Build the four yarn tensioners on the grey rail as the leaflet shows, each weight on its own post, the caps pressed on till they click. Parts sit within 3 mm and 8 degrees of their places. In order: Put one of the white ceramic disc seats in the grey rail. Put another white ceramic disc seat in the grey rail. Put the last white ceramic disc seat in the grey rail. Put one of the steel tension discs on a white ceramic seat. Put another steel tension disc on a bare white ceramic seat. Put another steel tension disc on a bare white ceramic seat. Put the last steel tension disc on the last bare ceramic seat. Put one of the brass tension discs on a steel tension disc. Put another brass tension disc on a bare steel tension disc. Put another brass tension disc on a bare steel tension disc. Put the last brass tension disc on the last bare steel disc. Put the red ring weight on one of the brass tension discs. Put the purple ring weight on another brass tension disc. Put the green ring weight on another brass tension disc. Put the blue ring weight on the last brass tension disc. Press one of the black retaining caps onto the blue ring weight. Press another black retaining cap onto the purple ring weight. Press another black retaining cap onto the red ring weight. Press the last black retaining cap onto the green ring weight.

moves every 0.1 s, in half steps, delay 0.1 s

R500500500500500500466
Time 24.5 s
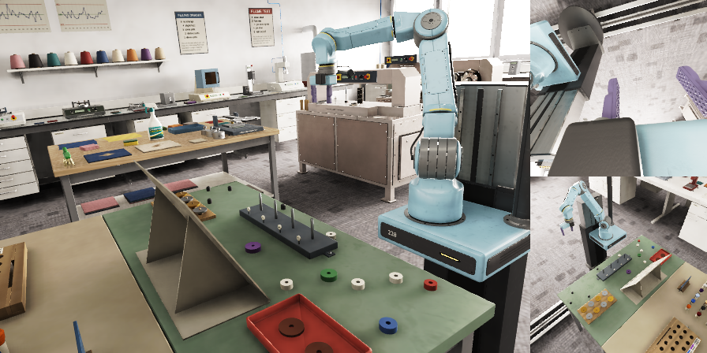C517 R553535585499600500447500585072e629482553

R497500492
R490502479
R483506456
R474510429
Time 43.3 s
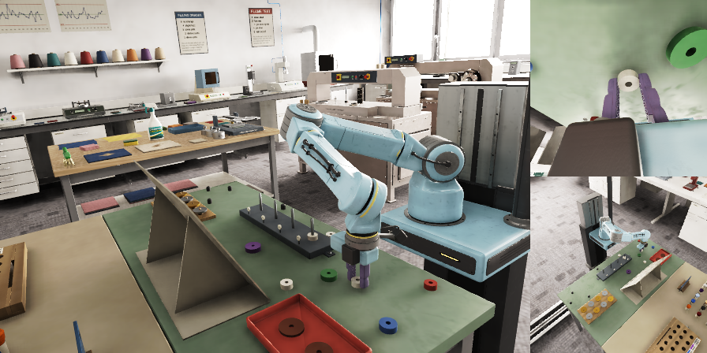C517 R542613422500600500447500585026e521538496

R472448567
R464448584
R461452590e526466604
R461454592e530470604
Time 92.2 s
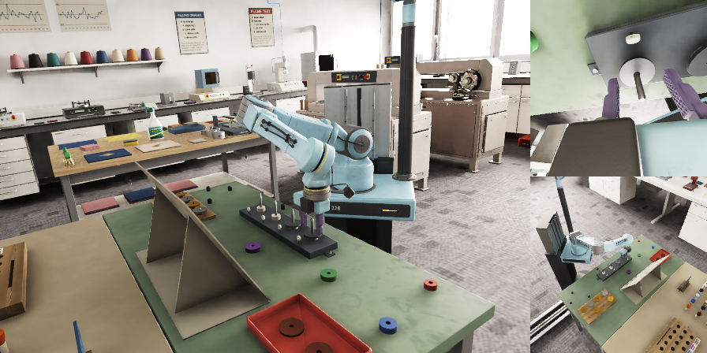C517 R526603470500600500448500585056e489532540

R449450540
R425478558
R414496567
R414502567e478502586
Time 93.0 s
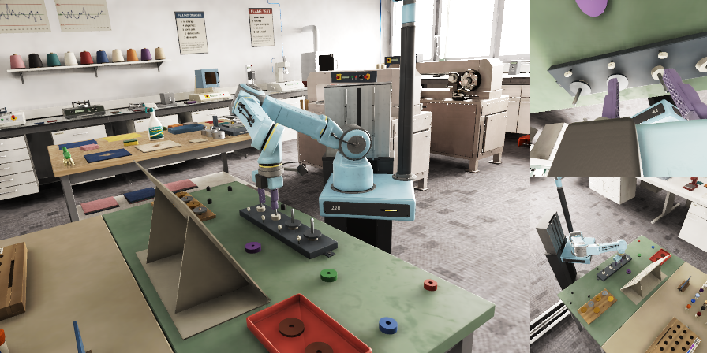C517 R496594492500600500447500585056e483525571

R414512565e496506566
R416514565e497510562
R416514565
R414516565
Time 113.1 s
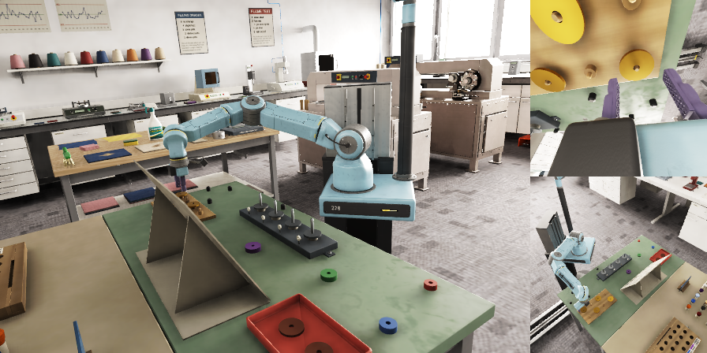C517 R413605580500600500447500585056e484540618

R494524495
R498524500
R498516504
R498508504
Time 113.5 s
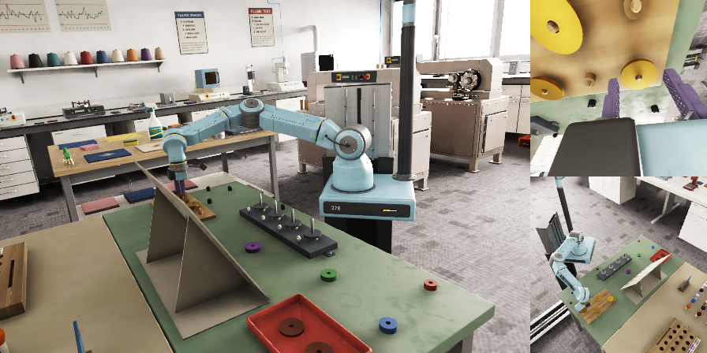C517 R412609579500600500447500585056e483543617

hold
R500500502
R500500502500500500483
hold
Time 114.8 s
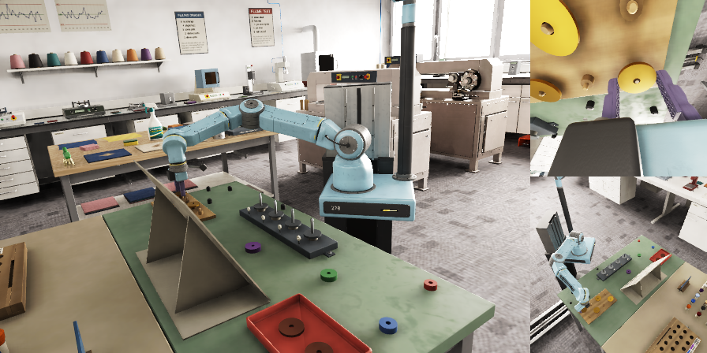C517 R412609579500600500447500585047e483543617

R535464478
R559466460e522464519
R576470448e524464521
R585476443e522464517
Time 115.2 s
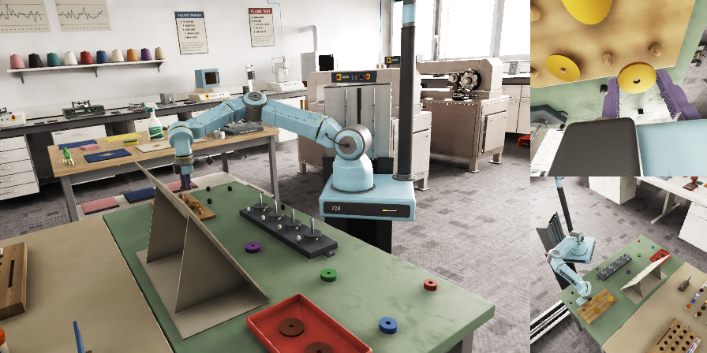C517 R422602573500600500447500585047e486537620

R585478443e521464510
R587480442e517468506
R587480442e514472500
R587482442e511474493
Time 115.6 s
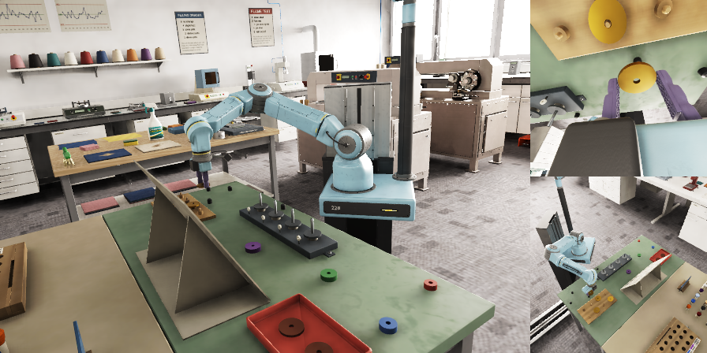C517 R441597560500600500447500585047e491529622

R587482442e509476491
R587484440e506478487
R587486440e502480480
R587486440e499482476
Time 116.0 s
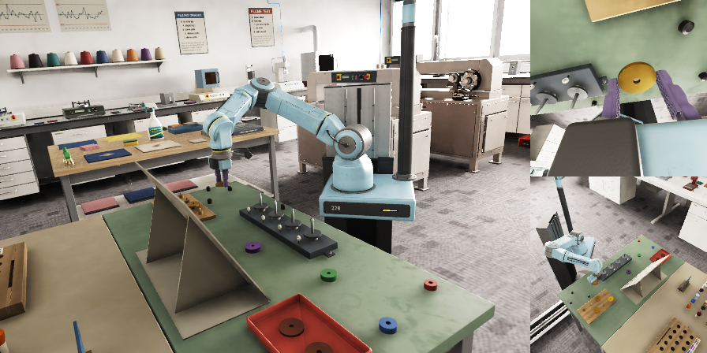C517 R460593548500600500447500585047e493523621

R587488440e495484471
R585492439e492488465
R585496441e489492458
R572502452e486496460
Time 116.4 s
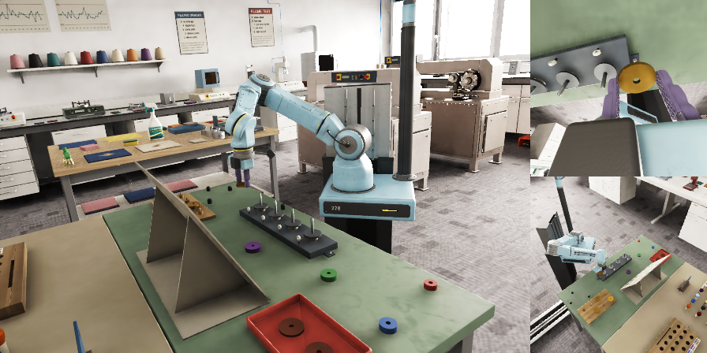C517 R480591535500600500447500585047e492520614

R555506462e488500466
R533508476
R517510488
R506510497
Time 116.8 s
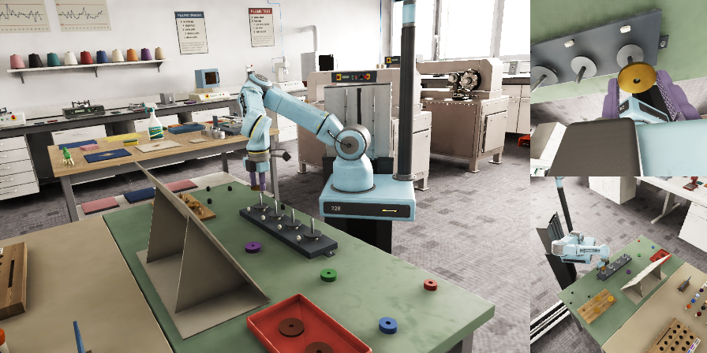C517 R490593528500600500447500585047e490519607

R500508500
hold
hold
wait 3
R502504500
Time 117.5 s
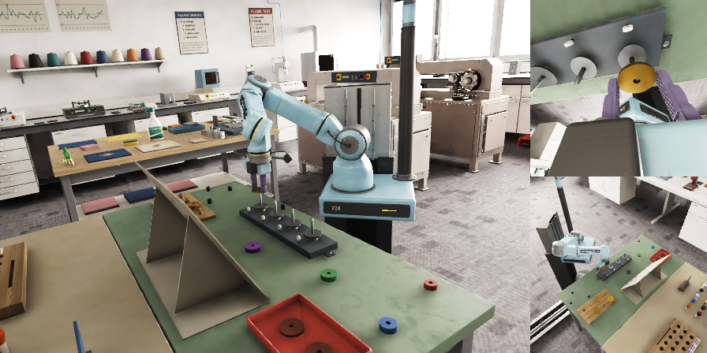C517 R490594528500600500447500585047e489520606

R502510500
R500516498
R500520500
R500528500
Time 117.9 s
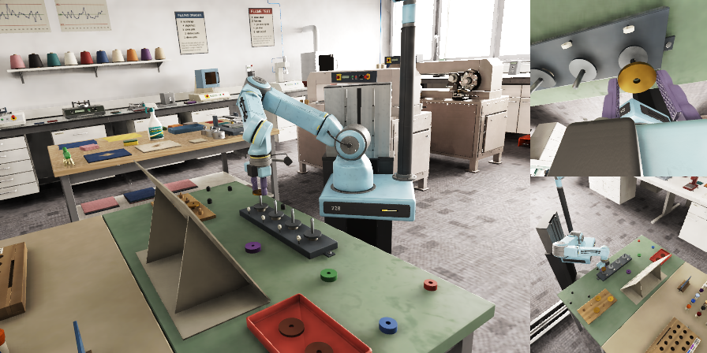C517 R491597527501600500447500585047e488521606

R500534500
R500538500
R502536500
R502526500
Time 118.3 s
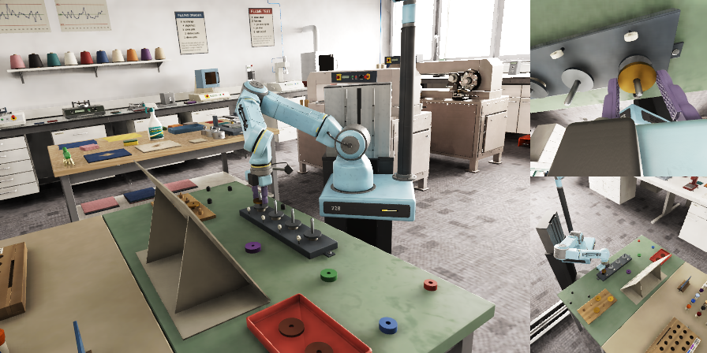C517 R491605527501600500447500585047e486525605

R500512500
R500504500
hold
hold
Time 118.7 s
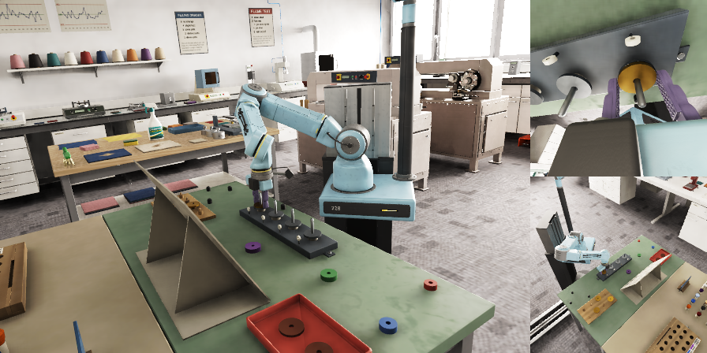C517 R491607527500600500447500585047e485528604

hold
R500500500500500500510
R500500500500500500509
hold
hold
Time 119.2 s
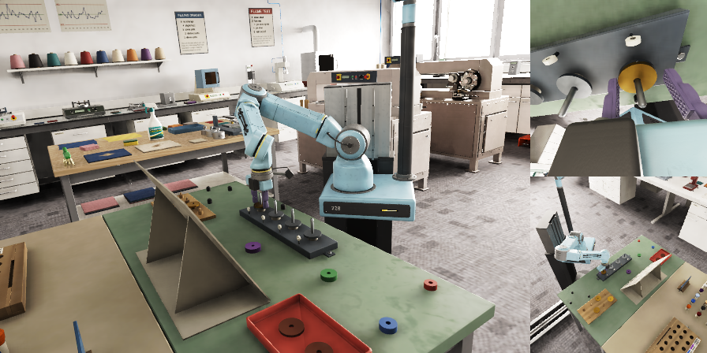C517 R491607527500600500447500585056e485528604

R500498498
R500498496
R502488496e500498500
R502472498e507488505
R494452503e517472510
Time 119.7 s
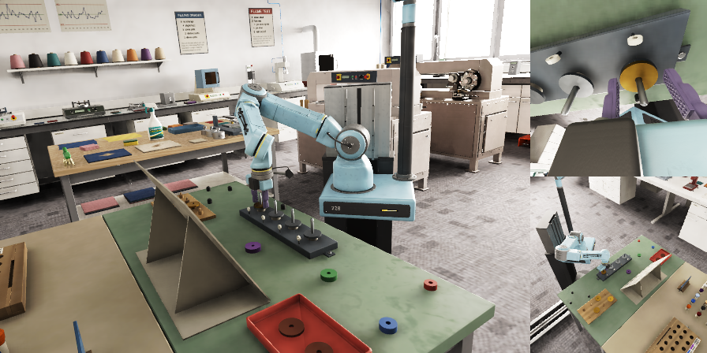C517 R491606527500600500447500585056e485527604

R483434506e526462517
R460440516e526468523
R431470526e515490528
R410494534e505506527
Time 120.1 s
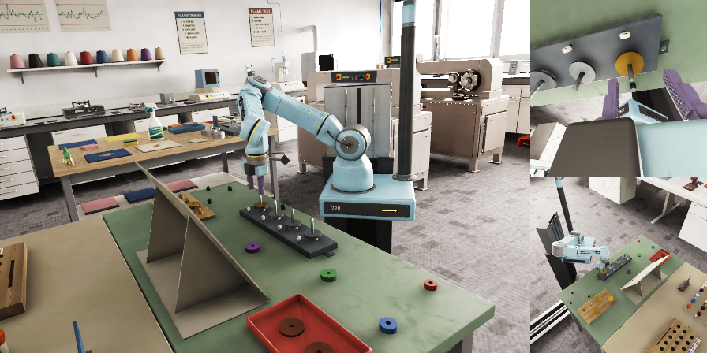C517 R487594528500600500447500585056e489521607

R407510536e497516522
R409516536e494518515
R409520536e493522511
R409522536e489526507
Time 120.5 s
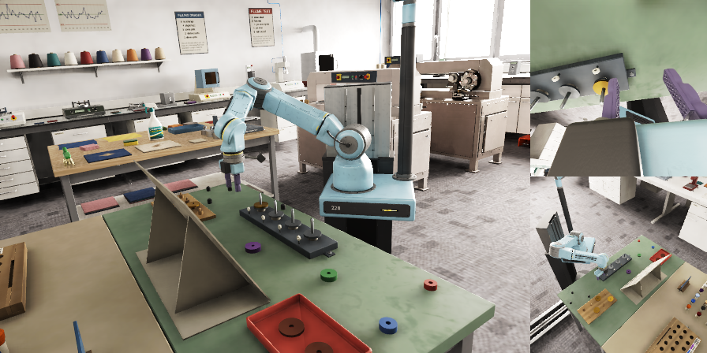C517 R467595536501600500447501585056e489523612

R409522536e486528502
R410524534
R412526534
R422524529
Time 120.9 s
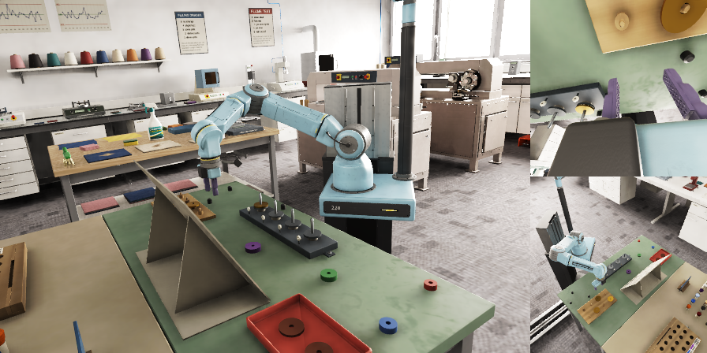C517 R446599544501600500447501585056e487529613

R437520525
R456518517
R477514507
R492508501
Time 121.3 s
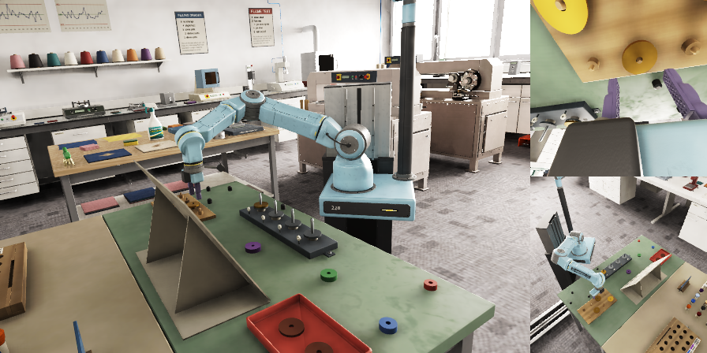C517 R432604549501600500447501585056e483534611

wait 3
R500500500
hold
hold
R496508498
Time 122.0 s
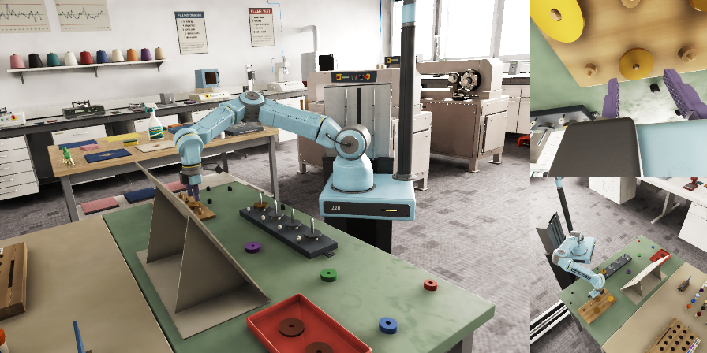C517 R431605549500600500447500585056e483535610

R491516493
R493524493
R496526498
R498518504
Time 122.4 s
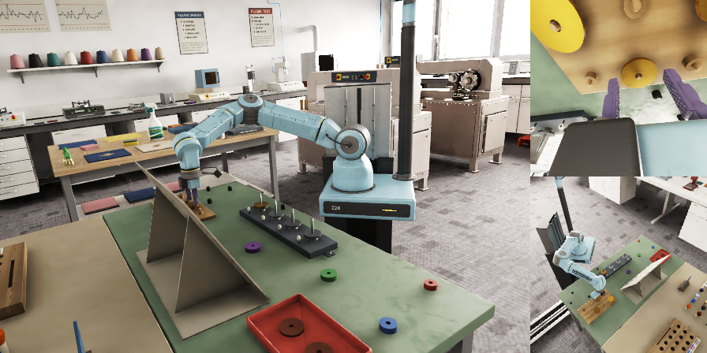C517 R430609548500600500447500585056e482538609

R496508504
R498502504
hold
R500500500500500500483
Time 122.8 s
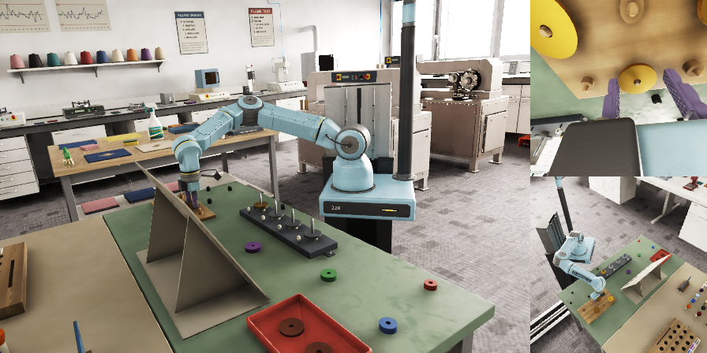C517 R429611549500600500447500585056e481539609

hold
hold
hold
hold
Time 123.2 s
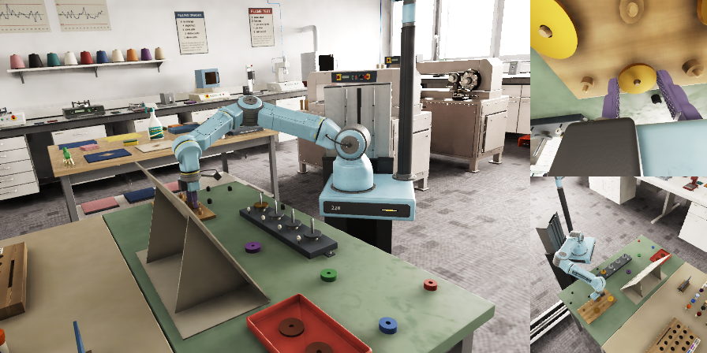C517 R429611549500600500447500585047e481539609

hold
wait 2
R500488500
R504476498
R519466490
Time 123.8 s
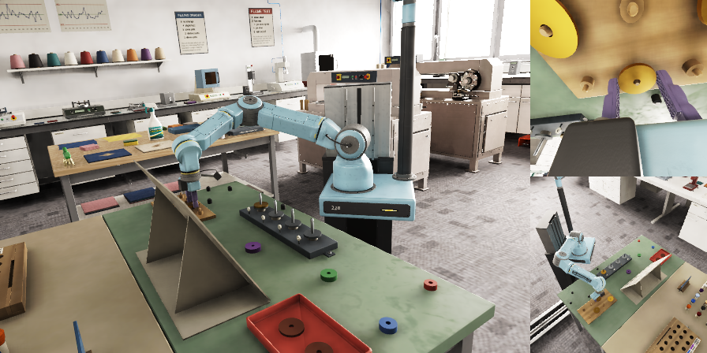C517 R429610549500600500447500585047e481539609

R537462480
R560464467500500500490e514470504
R580468455e514470502
R591474448e513470495
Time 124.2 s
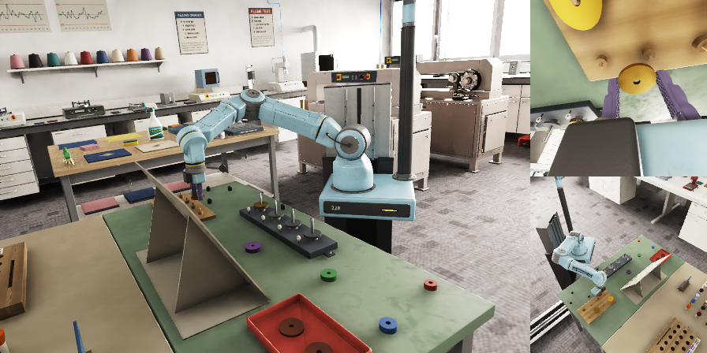C517 R437602545500600500447500585047e484532610

R591476448e509472489
R591478448e506476485
R591478448e504478478
R593482446e503480474
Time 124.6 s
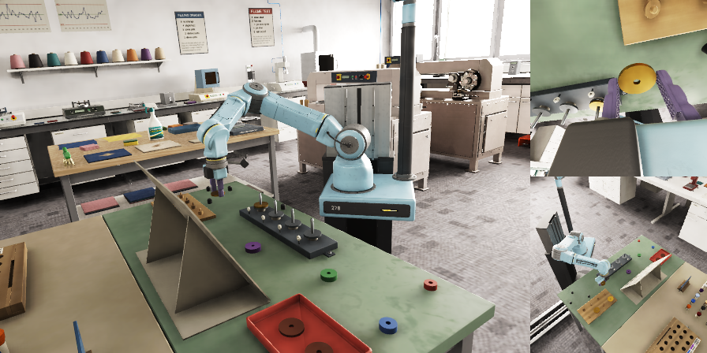C517 R457597534500600500448500585047e486526608

R593482446e502480468
R593484446e500482462
R591486448e499486458
R591490448500500500500e496490451
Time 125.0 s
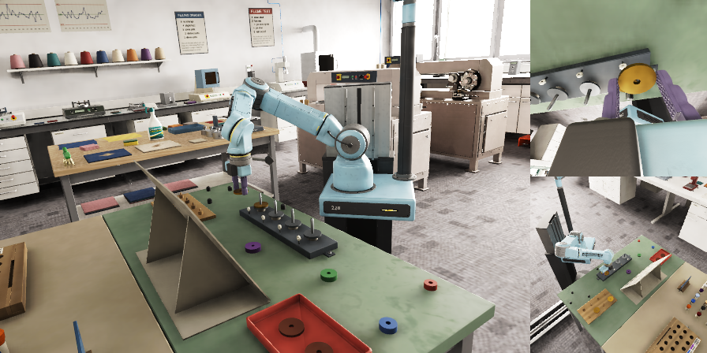C517 R478593522500600500447500585047e487522601

R591492448e496492445
R578500455e496496447
R558506466e495502457
R537508480
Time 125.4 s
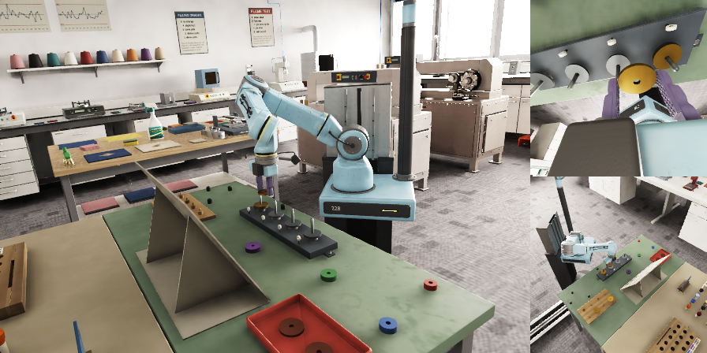C517 R497592511500600500448500585047e486520590

R517510490
R504510496
R500508498
hold
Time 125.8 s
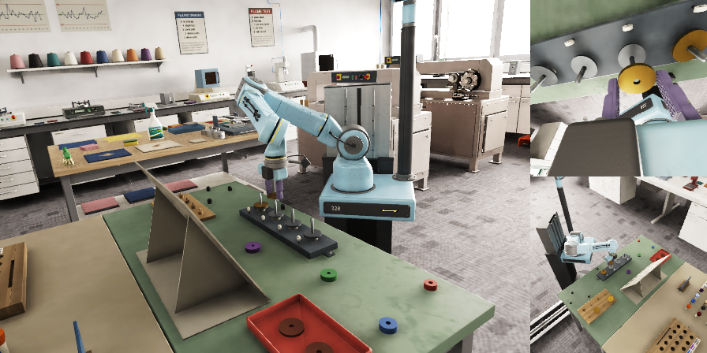C517 R502594508500600500448500585047e485521586

hold
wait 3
R500504502
R500510502
R498516500
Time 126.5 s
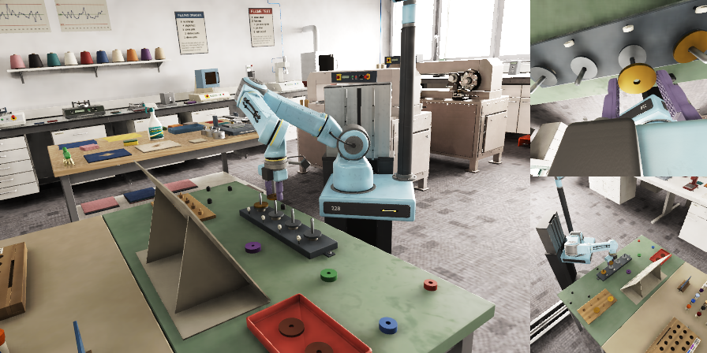C517 R502594508500600500447500585047e485521585

R500520498
R500528500
R500536500
R500538500
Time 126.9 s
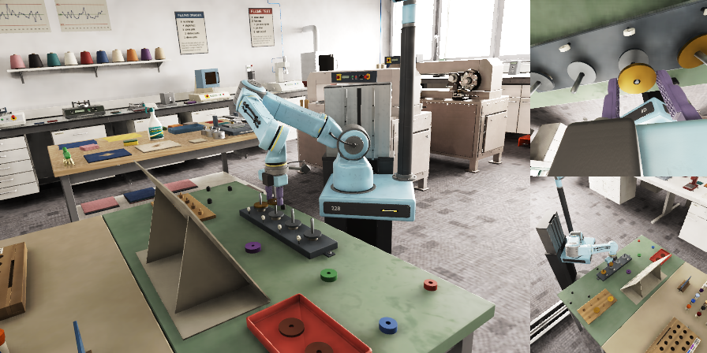C517 R502599508500600500447500585047e484524584

R502536500
R502524500
R500512500
R500504500
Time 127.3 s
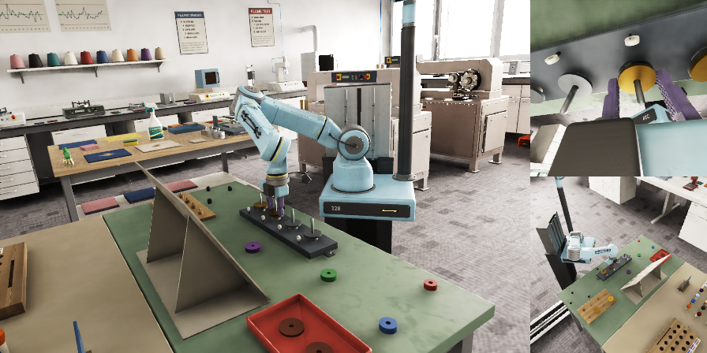C517 R502607508500600500447500585047e482528583

hold
R500500500
hold
R500500500500500500510
R500500500500500500509
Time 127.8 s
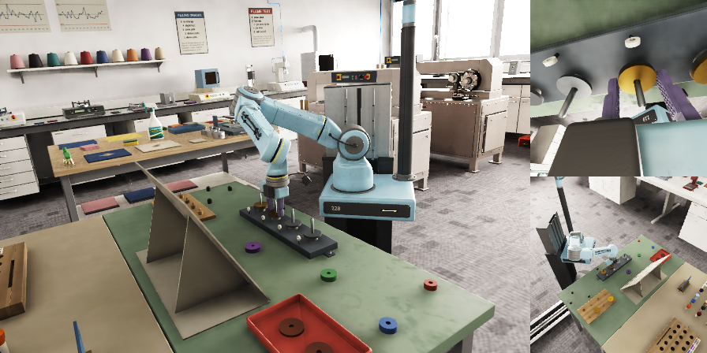C517 R502607508500600500448500585047e481528582

hold
hold
hold
R500498498
R502494496
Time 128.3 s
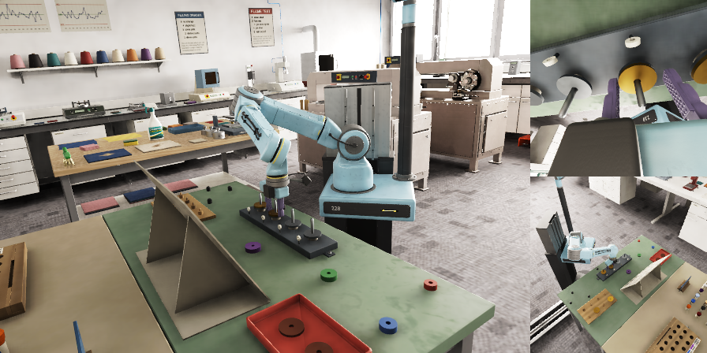C517 R502607508500600500448500585056e481528582

R502478496
R498458500e509480511
R483442510e515470526
R464436518e520464539
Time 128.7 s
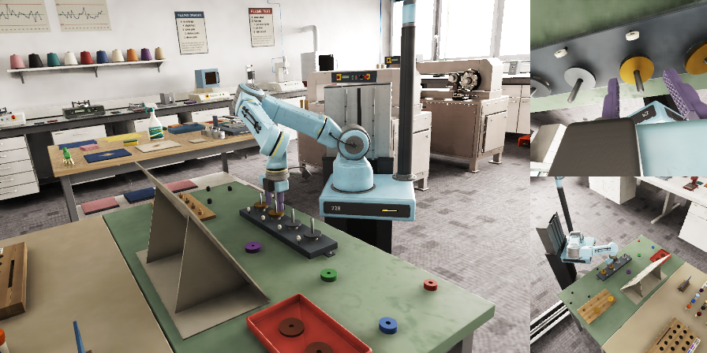C517 R502601508500600500447500585056e483526583

R438454533e518476550
R417482543e510496555
R404498549e506506553
R406504550e503510545
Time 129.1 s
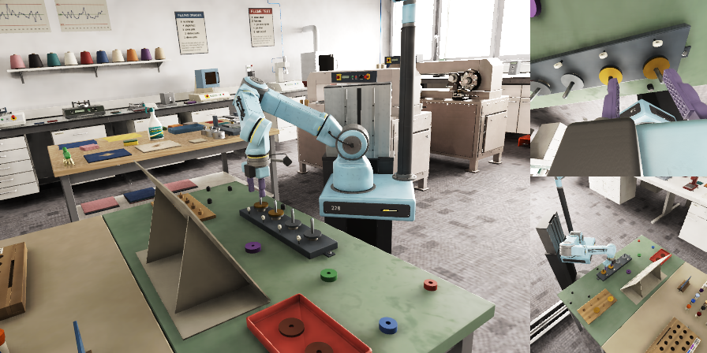C517 R487593516500600500447500585056e486521594

R406508548
R404510547
R406512548
R408512550
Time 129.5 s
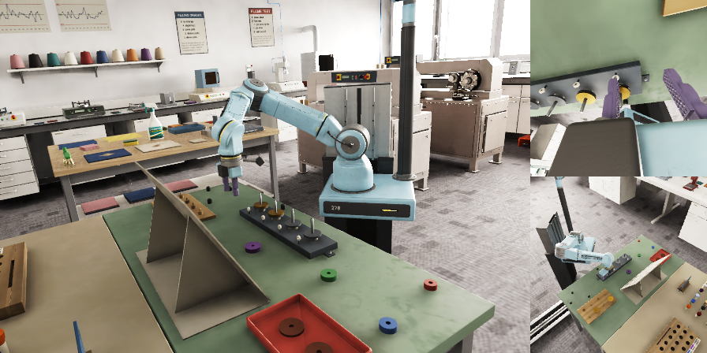C517 R466594526500600500447501585056e486523602

R406514548e492524515
R406514548e489528511
R406516548e489526505
R406516548e488526499
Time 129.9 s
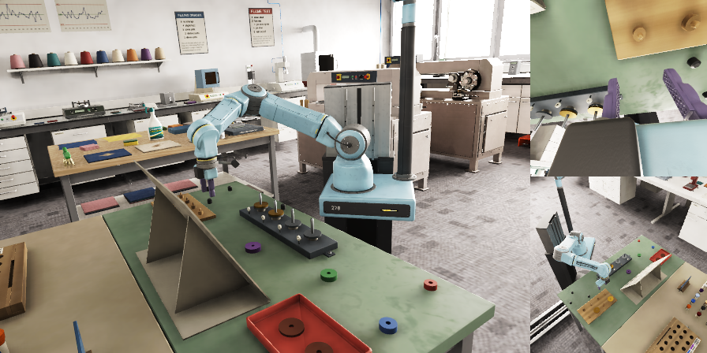C517 R445597537500600500447501585056e485528606

R408516546e485530492
R408516546
R406516546
R408518544
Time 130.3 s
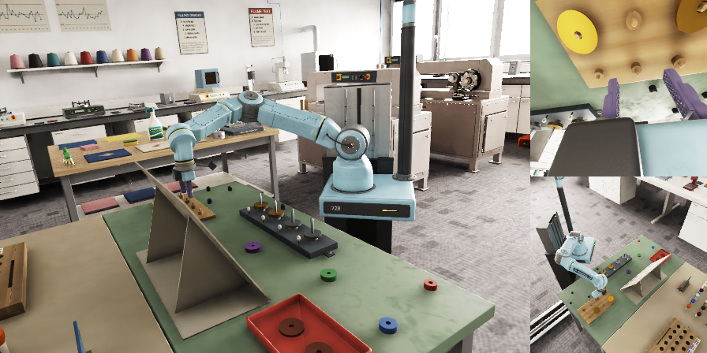C517 R424601547500600499447501585056e482535605

R423518537502500500500
R442514530
R462512516
R481510506
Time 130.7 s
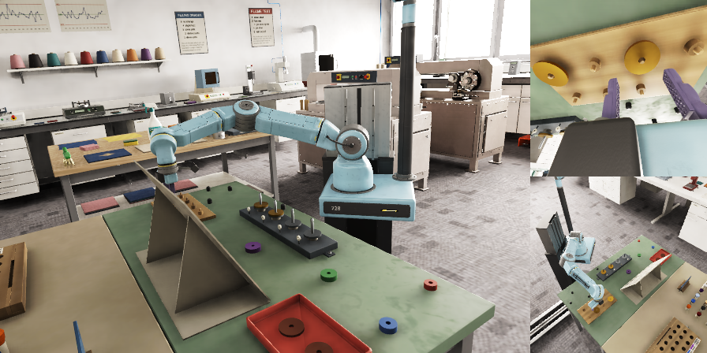C517 R409604555501600500447500585056e478542598

R494506501
hold
R500500500
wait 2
R496508498
